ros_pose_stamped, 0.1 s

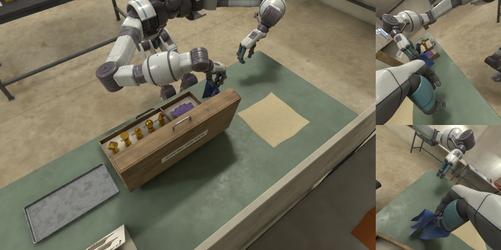R 697 -114 144, 1 0 -100, 0 100 0, 0, tips 22 49 152, 29 69 153, 6 69 153. L 627 176 132, 0 0 -100, -1 100 0, 42, tips 21 -27 153, 30 -89 154, 6 -89 155. Base. Camera 1421 -769 1056, -51 33 -79, 58 81 -4
right_pose: {position: {x: 0.6965, y: -0.1140, z: 0.1442}, orientation: {x: -0.002, y: 1.000, z: 0.000, w: 0.005}}
right_gripper: {position: 0.0000}
right_thumb: {thumb_x: 0.0219, thumb_y: 0.0491, thumb_z: 0.1515}
right_index: {index_x: 0.0286, index_y: 0.0693, index_z: 0.1532}
right_middle: {middle_x: 0.0059, middle_y: 0.0693, middle_z: 0.1533}
left_pose: {position: {x: 0.6274, y: 0.1761, z: 0.1322}, orientation: {x: 0.003, y: -1.000, z: 0.001, w: 0.002}}
left_gripper: {position: 0.0417}
left_thumb: {thumb_x: 0.0213, thumb_y: -0.0267, thumb_z: 0.1530}
left_index: {index_x: 0.0299, index_y: -0.0888, index_z: 0.1543}
left_middle: {middle_x: 0.0057, middle_y: -0.0888, middle_z: 0.1546}
base: {forward: 0.0000, left: 0.0000, turn_left: 0.000}

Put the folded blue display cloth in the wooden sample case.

right_pose: {position: {x: 0.6963, y: -0.1306, z: 0.1374}, orientation: {x: -0.002, y: 1.000, z: 0.000, w: 0.004}}
right_thumb: {thumb_x: 0.0242, thumb_y: 0.0684, thumb_z: 0.1439}
right_index: {index_x: 0.0288, index_y: 0.0567, index_z: 0.1480}
right_middle: {middle_x: 0.0061, middle_y: 0.0636, middle_z: 0.1505}
left_pose: {position: {x: 0.6277, y: 0.1762, z: 0.1322}, orientation: {x: 0.003, y: -1.000, z: 0.000, w: 0.001}}
left_gripper: {position: 0.0415}
left_thumb: {thumb_x: 0.0214, thumb_y: -0.0264, thumb_z: 0.1530}
left_middle: {middle_x: 0.0057, middle_y: -0.0880, middle_z: 0.1545}
base: {forward: 0.0000, left: -0.0001, turn_left: 0.000}
